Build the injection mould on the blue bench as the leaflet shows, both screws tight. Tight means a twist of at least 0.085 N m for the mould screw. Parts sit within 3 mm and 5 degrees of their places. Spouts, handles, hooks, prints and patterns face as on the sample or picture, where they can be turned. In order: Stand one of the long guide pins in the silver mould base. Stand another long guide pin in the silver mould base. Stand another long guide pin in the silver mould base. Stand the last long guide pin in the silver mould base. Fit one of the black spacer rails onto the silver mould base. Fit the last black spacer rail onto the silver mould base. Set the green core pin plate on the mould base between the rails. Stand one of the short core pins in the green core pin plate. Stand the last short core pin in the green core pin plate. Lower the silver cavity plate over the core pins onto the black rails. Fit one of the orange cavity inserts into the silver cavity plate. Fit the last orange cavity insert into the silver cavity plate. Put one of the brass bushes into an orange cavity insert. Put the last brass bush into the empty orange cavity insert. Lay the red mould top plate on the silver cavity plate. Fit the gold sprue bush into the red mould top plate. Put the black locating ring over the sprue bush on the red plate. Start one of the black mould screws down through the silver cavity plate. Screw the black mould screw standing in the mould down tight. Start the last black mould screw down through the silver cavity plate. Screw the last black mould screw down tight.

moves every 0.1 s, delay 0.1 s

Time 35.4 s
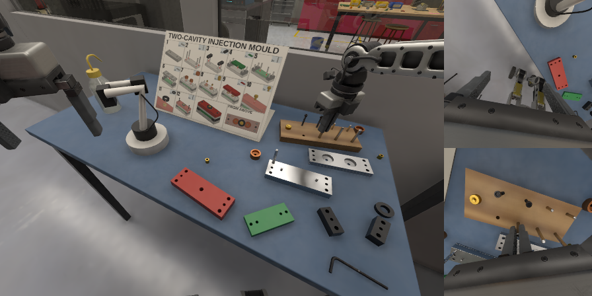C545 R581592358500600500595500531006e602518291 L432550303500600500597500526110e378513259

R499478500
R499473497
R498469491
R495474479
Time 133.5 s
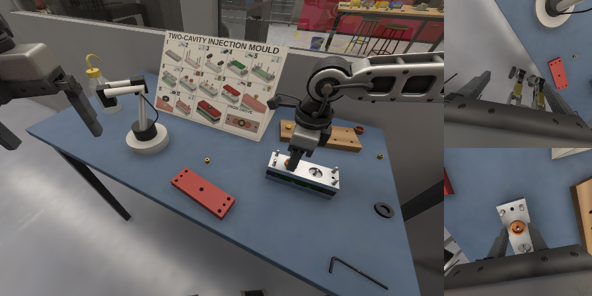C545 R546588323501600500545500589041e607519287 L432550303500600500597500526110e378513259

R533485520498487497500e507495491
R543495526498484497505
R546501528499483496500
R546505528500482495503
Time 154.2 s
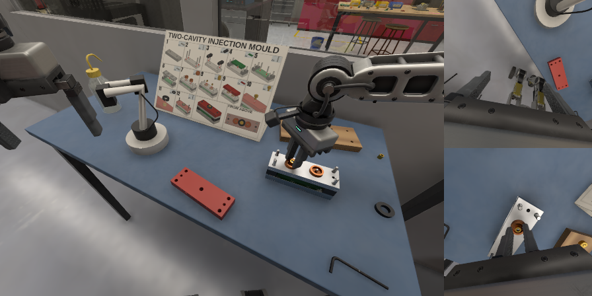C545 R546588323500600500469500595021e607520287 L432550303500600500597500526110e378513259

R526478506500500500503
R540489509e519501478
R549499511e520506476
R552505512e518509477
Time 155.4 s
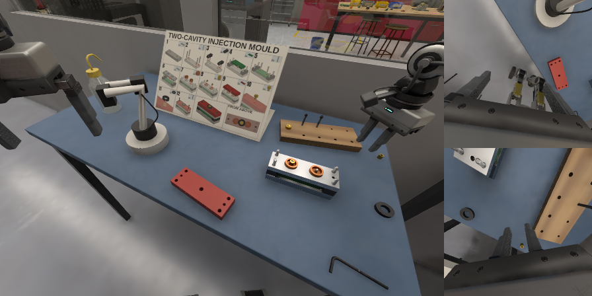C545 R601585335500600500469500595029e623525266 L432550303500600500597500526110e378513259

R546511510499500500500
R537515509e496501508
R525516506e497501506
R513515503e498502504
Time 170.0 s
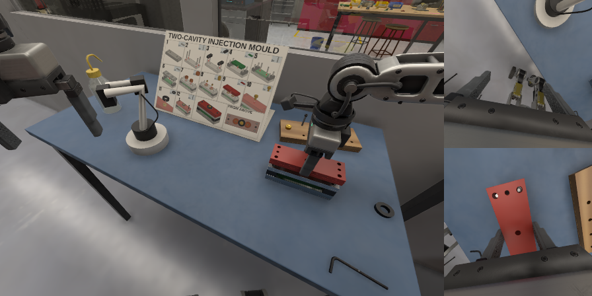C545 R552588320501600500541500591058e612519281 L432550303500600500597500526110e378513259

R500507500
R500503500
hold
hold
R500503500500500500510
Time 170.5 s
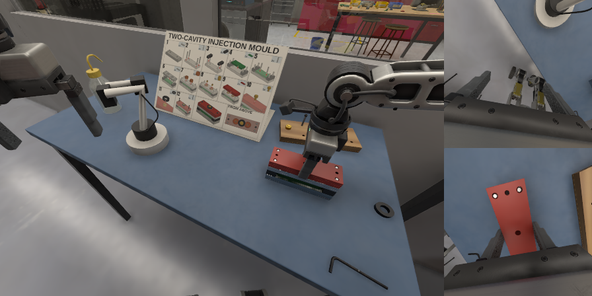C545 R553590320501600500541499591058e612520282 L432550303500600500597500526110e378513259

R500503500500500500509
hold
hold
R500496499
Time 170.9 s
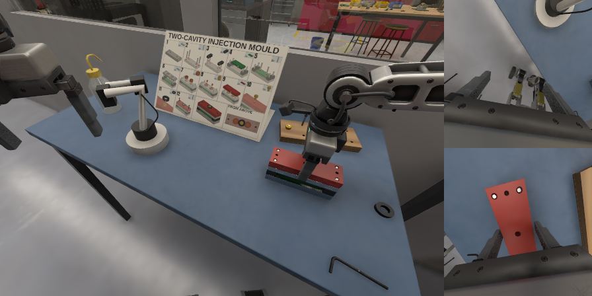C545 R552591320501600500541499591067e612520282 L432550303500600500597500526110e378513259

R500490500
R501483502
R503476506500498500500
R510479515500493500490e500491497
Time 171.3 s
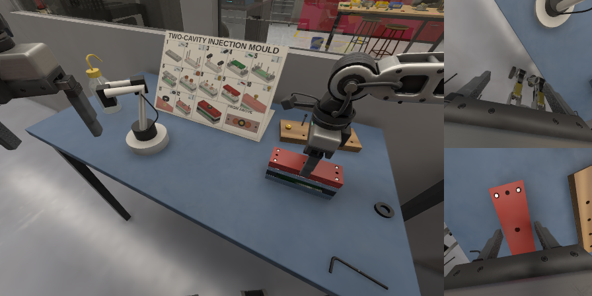C545 R553585320501600500541499591067e612519281 L432550303500600500597500526110e378513259

R519489528500487500500
R530498534500484500486
R538500533499484500500
R538500532500484500497
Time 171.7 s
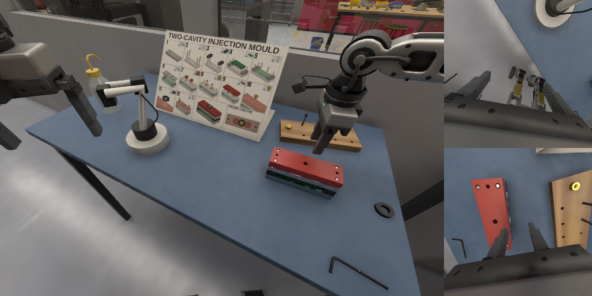C545 R563581332500600500523500597043e612518281 L432550303500600500597500526110e378513259

R531500534500483500500
R515501538500482500500
R495503543500482500500
R479504545501482500500e463499536
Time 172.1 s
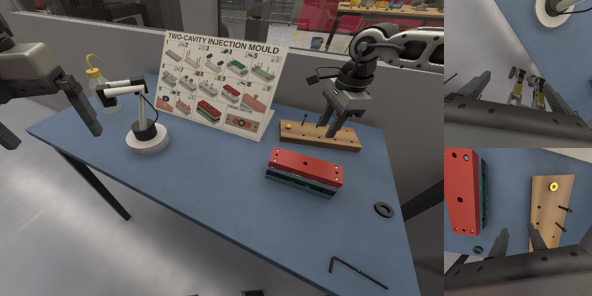C545 R573581347500600499498501600040e610520284 L432550303500600500597500526110e378513259

R472506545501483500500
R472509540501485500500
R476513533501488500500
R483514523501491500500
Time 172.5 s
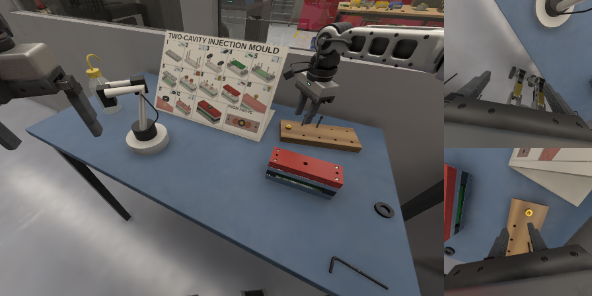C545 R562585365500600499475501597040e594521298 L432550303500600500597500526110e378513259

R490514513500495500500
R495510505500498500500
R498505502
hold
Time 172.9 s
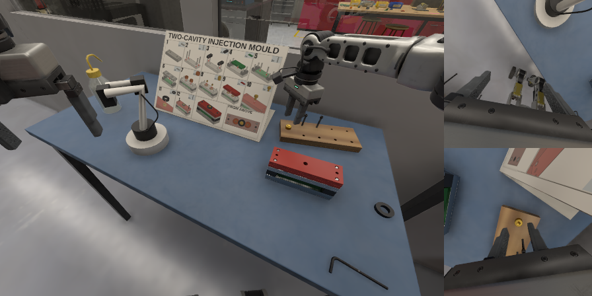C545 R559589370499600499469501595040e585525303 L432550303500600500597500525110e378513259

hold
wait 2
R500505500501500499500
R499512500
R499517500
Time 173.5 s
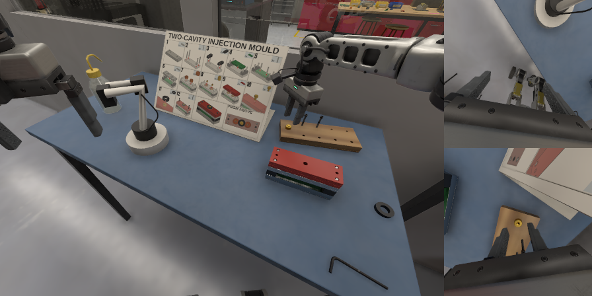C545 R559590370500600500469500595040e585526304 L432550303500600500597500526110e378513259

R500517501
R500514500
R500510500
hold
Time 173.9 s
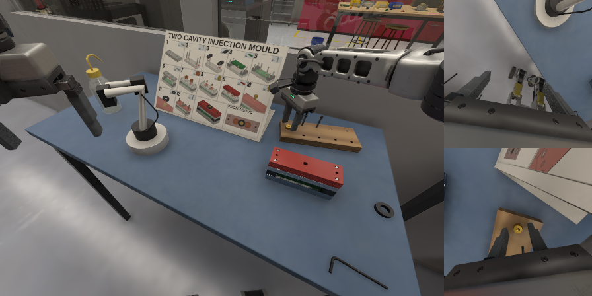C545 R558597370500600500469500595040e584529304 L432550303500600500597500526110e378513259

hold
R500500500
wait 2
R500500500500500500460
hold
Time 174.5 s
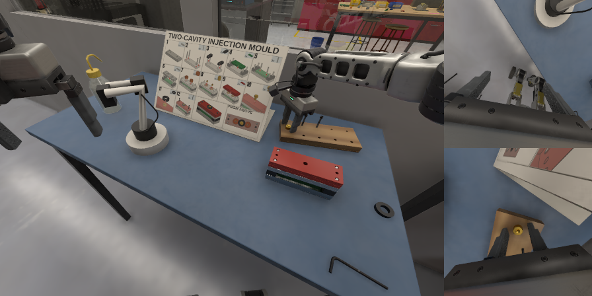C545 R559598370500600500469500595039e584529304 L432550303500600500597500526110e378513259

hold
hold
R500496500
R500490500
R500482500
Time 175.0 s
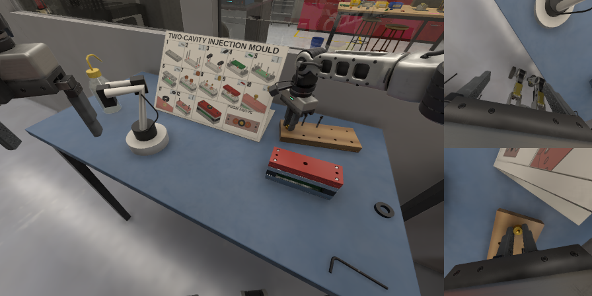C545 R559598370500600500469500595019e584529304 L432550303500600500597500526110e378513259

R500476500
R500470497
R501464492
R502462482500502500500
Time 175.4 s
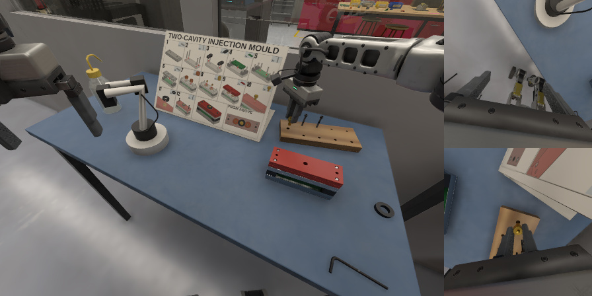C545 R558588370500600500469500595019e585525303 L432550303500600500597500526110e378513259

R504466469500503500500e528477480
R505475457499504500500e534480474
R506485450499504500500
R505494447499504500500
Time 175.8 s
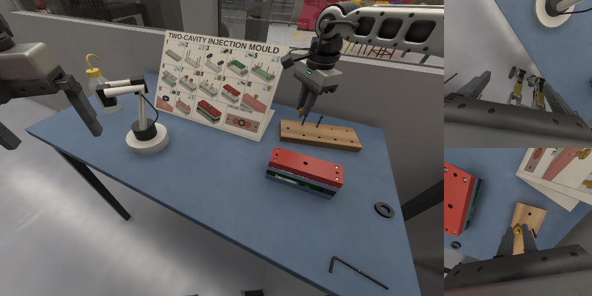C545 R560574358501600501472499596019e596515295 L432550303500600500597500526110e378513259

R505500446499505500500
R503504446499504500500
R500507447499503500500
R491509456499500501500
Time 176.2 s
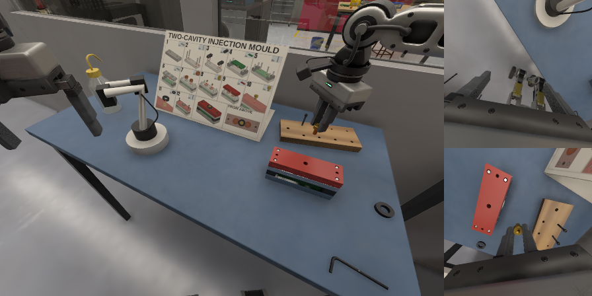C545 R562573335501600501478499598019e611515282 L432550303500600500597500526110e378513259

R480510471499494501500e502499497
R477510483499491500500
R482506489499493500500
R491503493499496501500
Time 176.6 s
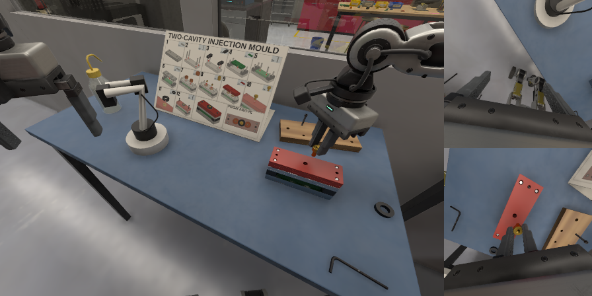C545 R555577321501600500472500596019e613516279 L432550303500600500597500526110e378513259

R497501497
hold
hold
hold
hold
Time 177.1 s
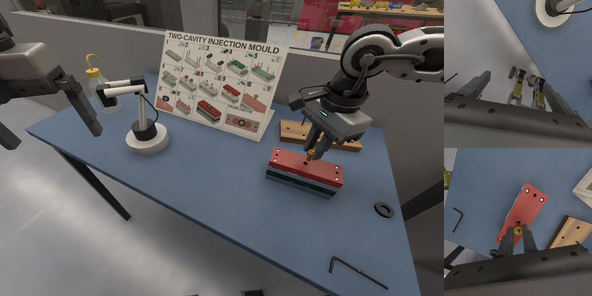C545 R553577319500600500469500595019e613516280 L432550303500600500597500526110e378513259

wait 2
R499504501501500499500
R499509501
R499510500
R500508500
R500508500
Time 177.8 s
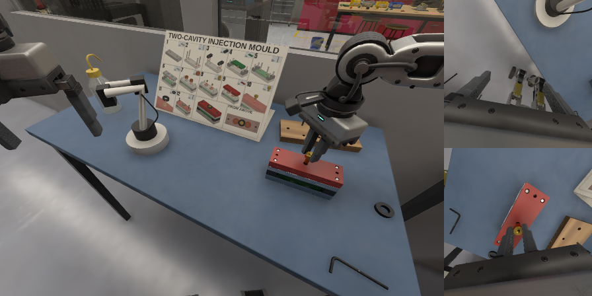C545 R552580320501600500469500595019e612517280 L432550303500600500597500526110e378513259

R500510500
R500511500
R500513500
R500514500
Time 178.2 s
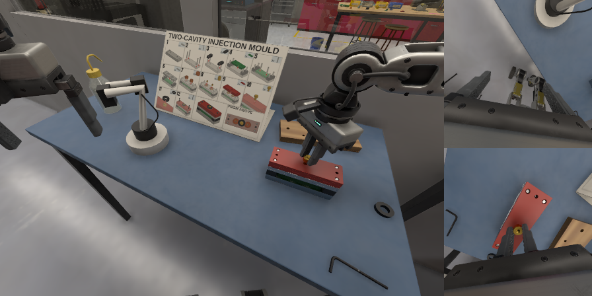C545 R552583320501600501469500595019e612518281 L432550303500600500597500526110e378513259

R500514500
R500513500
R500516500
R500520500
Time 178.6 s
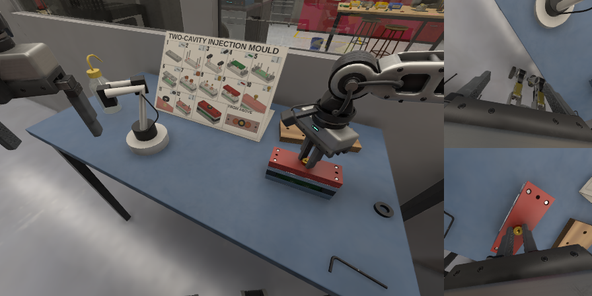C545 R552586320501600501469499595019e612519282 L432550303500600500597500526110e379513259

R500523500
hold
hold
hold
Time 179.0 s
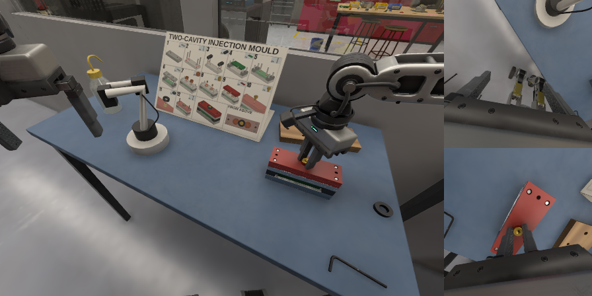C545 R552587321501600501469500595019e612520283 L432550303500600500597500526110e379513260

R500515500
R500509500
R500503500
R500499500500500500500
R500498500
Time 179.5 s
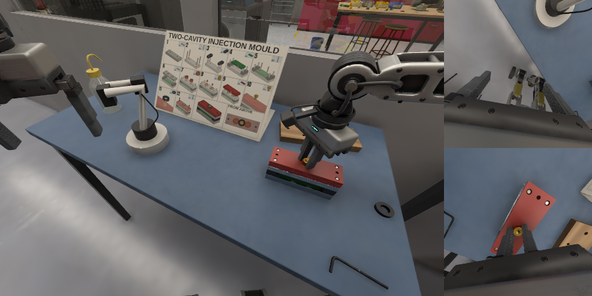C545 R552586320501600500469500595019e612519282 L432550303500600500597500526110e378513259

hold
hold
hold
R500499500500500500511
R500500501
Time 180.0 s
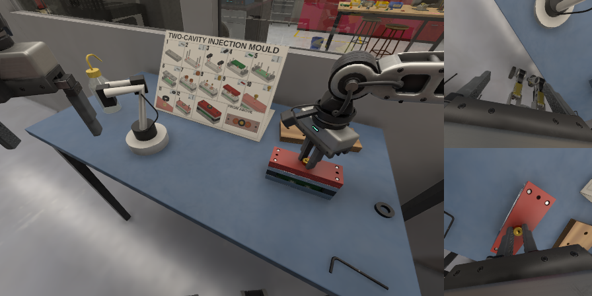C545 R552586319501600500469500595019e612519281 L432550303500600500597500526110e378513259

hold
R500501500
hold
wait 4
R501499499500500500471
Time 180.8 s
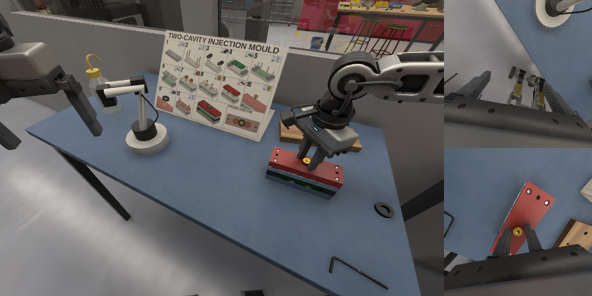C545 R552586320501600500469500595030e612519282 L432550303500600500597500526110e378513259

hold
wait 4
R500498500
R500497500
R500496500
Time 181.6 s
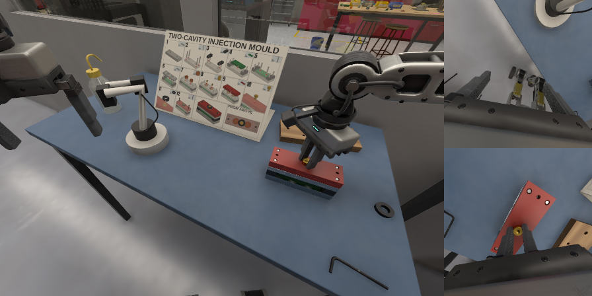C545 R553586319501600500469500595019e612519281 L432550303500600500597500526110e378513259

hold
hold
hold
R500496500e500495499
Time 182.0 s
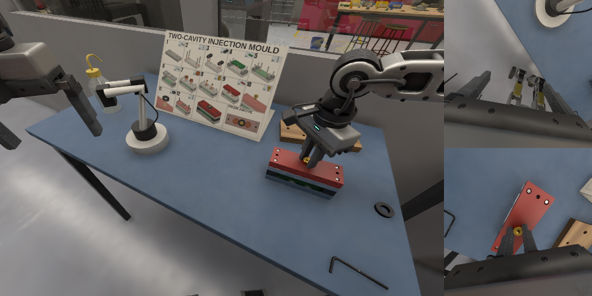C545 R553585319501600500469500595019e612519281 L432550303500600500597500526110e378513259

R500492500
R500488500
R500485500
R500487500
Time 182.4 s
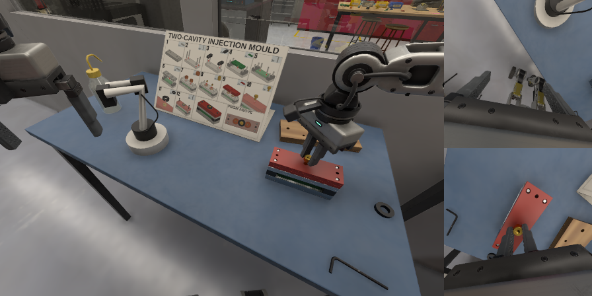C545 R553582319501600500469500595019e612518281 L432550303500600500597500525110e378513259

R500491500
R500496500
R500499500
hold
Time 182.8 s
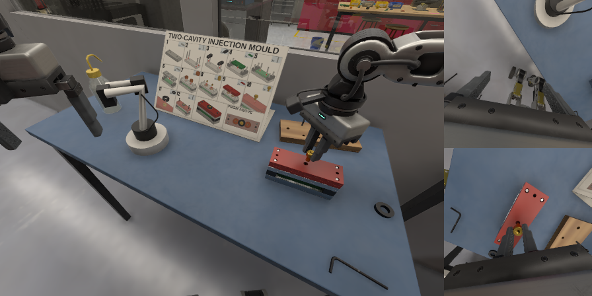C545 R553579320501600501469500595019e612516280 L432550303500600500597500526110e378513259

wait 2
R500505500
R500509500500500499500
R500509500
R500508500
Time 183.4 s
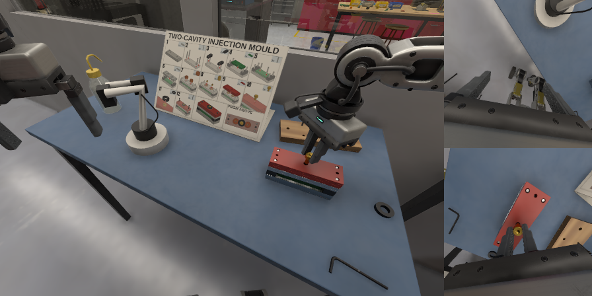C545 R553581320502600500469500595019e612517281 L432550303500600500597500526110e378513259

R500511499
R500513499
R500513500
R501512500
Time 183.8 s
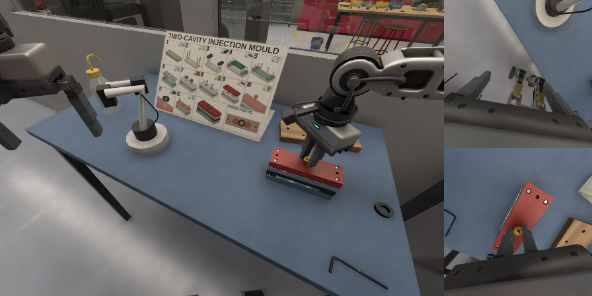C545 R553585320502600501469500595019e612518281 L432550303500600500597500526110e378513259

R501509500
hold
hold
R500508500
R500511500
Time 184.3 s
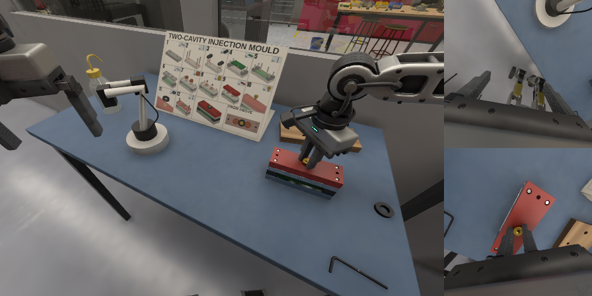C545 R553586320502600501469500595019e612519282 L432550303500600500597500526110e378513259

R500514499
R501517499
R501519499
R501521499
R501522499
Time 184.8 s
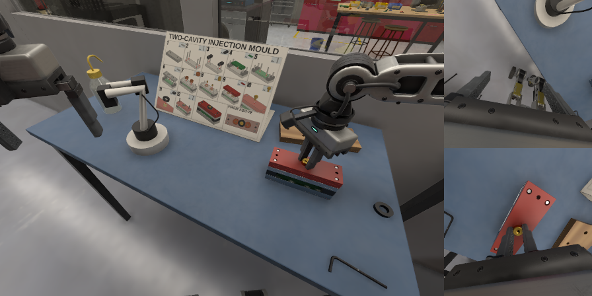C545 R553587320502600501468500595019e612520283 L432551303500600500597500526110e379513259

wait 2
R501516499
R501510499
R500505499e501498499
R500501499e499496500
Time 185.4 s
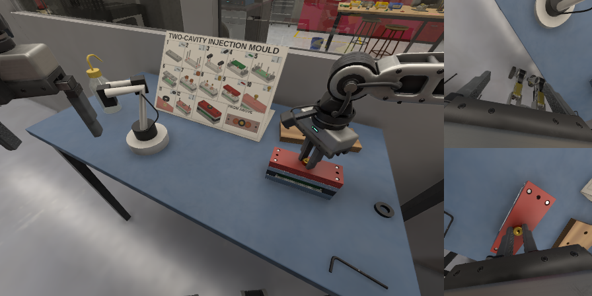C545 R553586320502600501468500595019e612520282 L432550303500600500597500526110e378513259

R500500500
hold
hold
hold
R500500499500500500511
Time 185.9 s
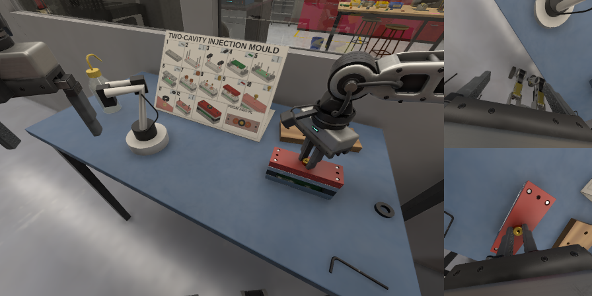C545 R553586320502600501469500595019e612518282 L432550303500600500597500526110e378513259

hold
R501499500
R500493501
R500486500
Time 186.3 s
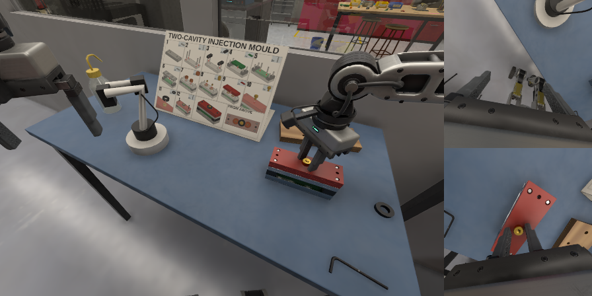C545 R553586319502600501469500595030e612518281 L432550303500600500597500525110e378513259

R503477498
R509473496500500500510
R524484489
R538500482499500501515
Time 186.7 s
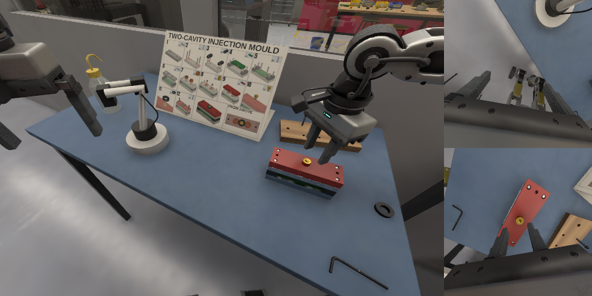C545 R556576318502600501469500595040e614516279 L432550303500600500597500526110e378513259

R546511478
R546515478500500500504
R545517478500500500500
R545517478
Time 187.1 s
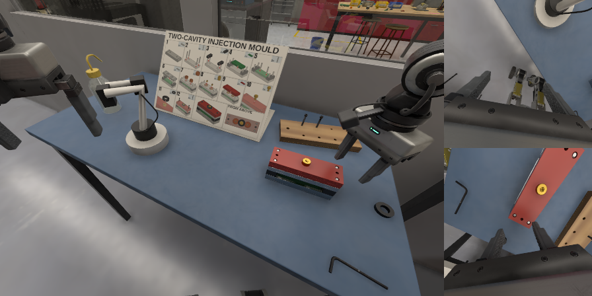C545 R574581309500600501468499595059e625524261 L432550303500600500597500526110e378513259

R546517478
R544518479
R536520483499500500500
R527522488e499514474
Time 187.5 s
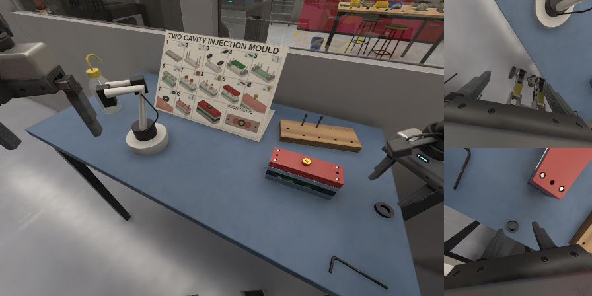C545 R593588300500600500469500595059e629535239 L432550303500600500597500526110e378513259

R515520493
R506514498
R501508499
hold
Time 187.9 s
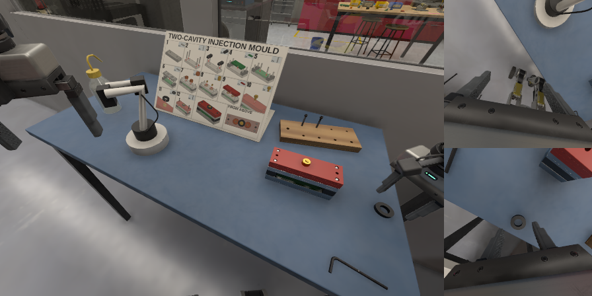C545 R599596297500600500468500595059e629539232 L432550303500600500597500525110e378513259

R500500500
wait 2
R500506500
R499512501501501500500
R499516500
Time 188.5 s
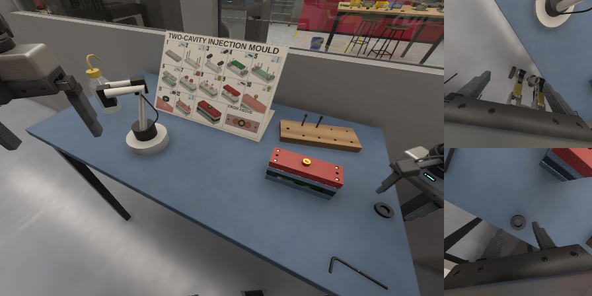C545 R599597297500600500469500595059e629539232 L432551303500600500597500526110e378513259

R500516500
R500513500
R500509500
R500505500
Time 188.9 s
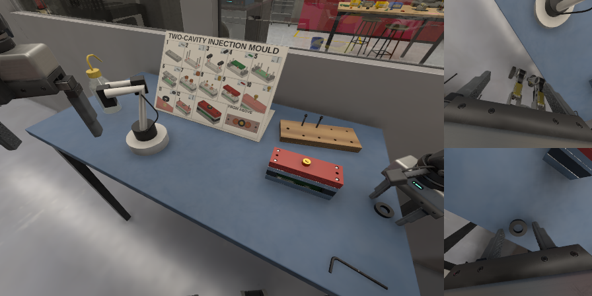C545 R599603297500600500469500595059e629538232 L432550303500600500597500526110e378513259

hold
R500500500
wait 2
R500500500500500500460
R500500500500500500460
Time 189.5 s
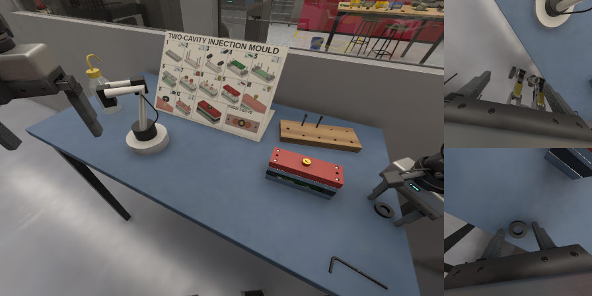C545 R599605297500600500469499595059e629538232 L432551303500600500597500526110e378513259

R500500500500500500460
R500500500500500500490
R500497500500500500490
R500491500500500500490
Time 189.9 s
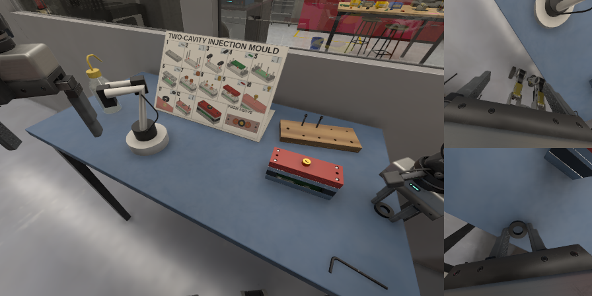C545 R599605297500600500469500595037e629538232 L432551303500600500597500526110e378513259

R498481501
R495472503
R487467506
R476466511
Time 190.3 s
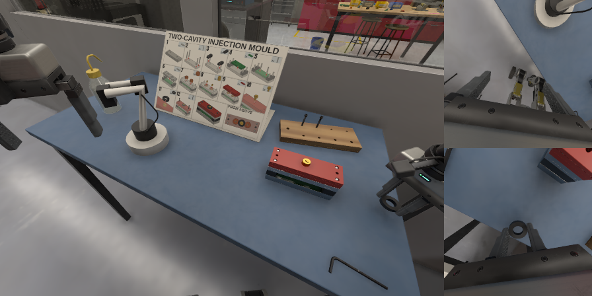C545 R597595298500600501469499595037e629538232 L432550303500600500597500526110e378513259

R466471515
R459478519
R457483520
R456486520e486475549
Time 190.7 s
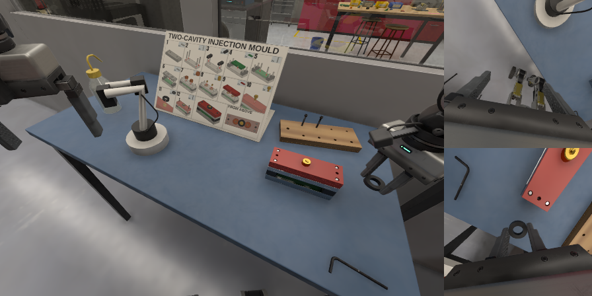C545 R582584305500600500469500595037e629531246 L432551303500600500597500526110e378513259

R455489521500499500500e483475548
R456491522500497500500e478476547
R459496520e477481541
R464499517500500501500e478486534
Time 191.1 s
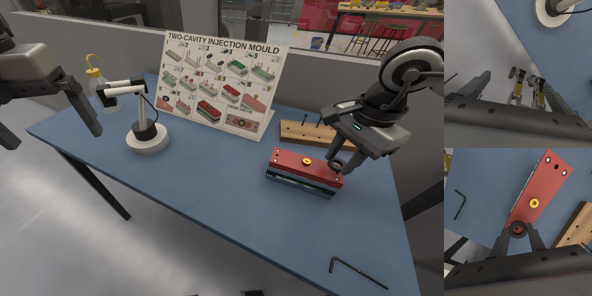C545 R563579314501600500467500594037e621521267 L432550303500600500597500526110e378513259

R473502513500501501500
R482502509500502501500
R490502505
hold
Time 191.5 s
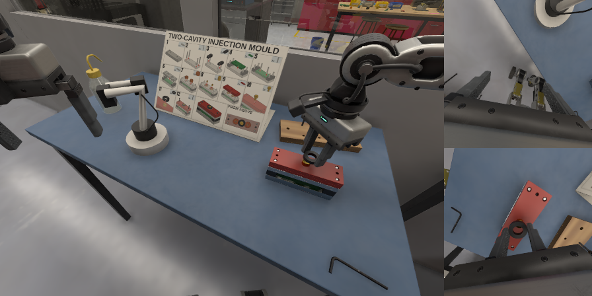C545 R553580319500600499469500595037e613517279 L432551303500600500597500525110e378513259

R500500501
hold
hold
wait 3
R500504500
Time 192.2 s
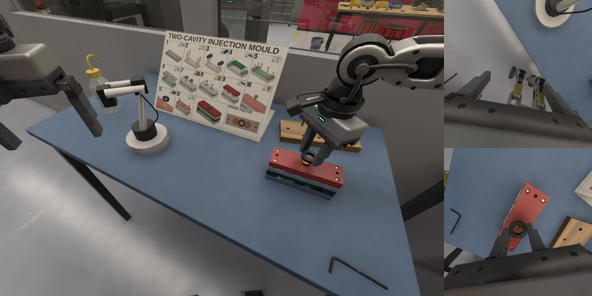C545 R553580319499600500469500595037e613517280 L432551303500600500597500526110e378513259

R501508500501500499500
R501509500
R500507500
R499506501
